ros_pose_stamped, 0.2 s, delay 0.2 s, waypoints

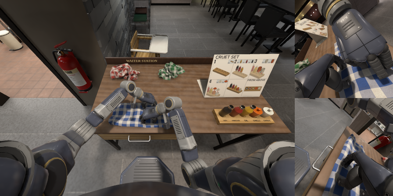R 374 -9 816, 1 0 -100, 7 100 0, 40, tips 15 19 124, 23 74 125, 6 74 125, -10 40 66, -21 39 60. L 480 -9 816, 0 0 -100, -6 100 0, 40, tips 15 -19 124, 24 -74 125, 6 -74 125, -10 -40 66, -21 -39 59. Base. Head 0 54. Camera 104 0 1452, 58 0 -81, 0 -100 0
right_pose: {position: {x: 0.3737, y: -0.0087, z: 0.8157}, orientation: {x: 0.036, y: 0.999, z: -0.001, w: 0.003}}
right_gripper: {position: 0.0404}
right_thumb: {thumb_x: 0.0149, thumb_y: 0.0188, thumb_z: 0.1243}
right_index: {index_x: 0.0232, index_y: 0.0740, index_z: 0.1252}
right_middle: {middle_x: 0.0060, middle_y: 0.0744, middle_z: 0.1252}
right_ring: {ring_x: -0.0097, ring_y: 0.0401, ring_z: 0.0657}
right_little: {little_x: -0.0212, little_y: 0.0389, little_z: 0.0595}
left_pose: {position: {x: 0.4798, y: -0.0094, z: 0.8157}, orientation: {x: -0.030, y: 1.000, z: -0.002, w: 0.001}}
left_gripper: {position: 0.0404}
left_thumb: {thumb_x: 0.0151, thumb_y: -0.0186, thumb_z: 0.1243}
left_index: {index_x: 0.0237, index_y: -0.0741, index_z: 0.1251}
left_middle: {middle_x: 0.0064, middle_y: -0.0739, middle_z: 0.1250}
left_ring: {ring_x: -0.0098, ring_y: -0.0399, ring_z: 0.0660}
left_little: {little_x: -0.0214, little_y: -0.0393, little_z: 0.0595}
base: {forward: 0.0000, left: 0.0000, turn_left: 0.000}
head: {pan: 0.000, tilt: 0.949}

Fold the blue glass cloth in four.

right_pose: {position: {x: 0.3738, y: -0.0095, z: 0.8122}, orientation: {x: 0.036, y: 0.999, z: -0.002, w: 0.001}}
right_gripper: {position: 0.0305}
right_thumb: {thumb_x: 0.0150, thumb_y: 0.0237, thumb_z: 0.1243}
right_index: {index_x: 0.0238, index_y: 0.0688, index_z: 0.1252}
right_middle: {middle_x: 0.0061, middle_y: 0.0693, middle_z: 0.1252}
right_little: {little_x: -0.0208, little_y: 0.0391, little_z: 0.0593}
left_pose: {position: {x: 0.4804, y: -0.0088, z: 0.8105}, orientation: {x: -0.030, y: 1.000, z: 0.000, w: 0.000}}
left_gripper: {position: 0.0316}
left_thumb: {thumb_x: 0.0153, thumb_y: -0.0235, thumb_z: 0.1243}
left_index: {index_x: 0.0238, index_y: -0.0700, index_z: 0.1251}
left_middle: {middle_x: 0.0065, middle_y: -0.0698, middle_z: 0.1250}
left_ring: {ring_x: -0.0098, ring_y: -0.0400, ring_z: 0.0660}
left_little: {little_x: -0.0212, little_y: -0.0396, little_z: 0.0593}
base: {forward: 0.0001, left: 0.0005, turn_left: 0.000}
